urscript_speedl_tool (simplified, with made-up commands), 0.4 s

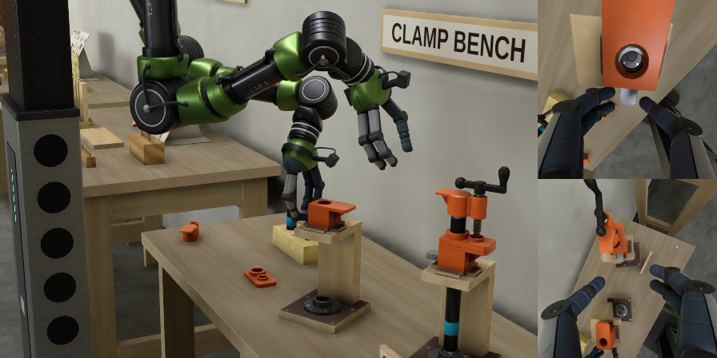R 220 322 1387, 41 91 -11, -56 15 -82, 61, tips 0 -40 146, 12 38 147, -12 38 147. L 71 507 1650, 4 100 2, -59 4 -81, 33, tips 0 25 146, 12 -25 147, -12 -24 146. Base. Camera 736, 0 26 97, 100 0 0

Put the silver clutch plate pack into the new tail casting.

right: speedl(in_tool([0.000, 0.000, 0.000, 0.00, 0.00, 0.00]), a=5)
right: rq_move(131)
right: set_thumb([0.000, 0.000, 0.000])
right: set_index([0.000, 0.000, 0.000])
right: set_middle([0.000, 0.000, 0.000])
left: speedl(in_tool([-0.012, -0.046, 0.001, 0.00, 0.00, 0.00]), a=5)
left: rq_move(190)
left: set_thumb([0.000, 0.000, 0.000])
left: set_index([0.000, 0.000, 0.000])
left: set_middle([0.000, 0.000, 0.000])
set_base([0.000, 0.000, 0.000])
